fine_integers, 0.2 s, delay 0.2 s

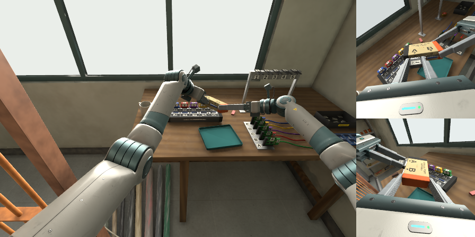R 838 -343 188, 60 73 -33, 61 -68 -40, 90. L 870 -231 221, 50 -56 -66, -77 -64 -4, 41. Camera 144 -15 656, 80 -10 -59, -13 -99 0
83818,-34349,18798,-20551,-4671,-11767,8955,86957,-23076,22104,23432,-11240,10946,4101

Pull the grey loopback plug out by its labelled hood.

84393,-34472,18664,-20071,-5075,-11754,7944,86131,-22259,22710,23534,-11298,10802,3100
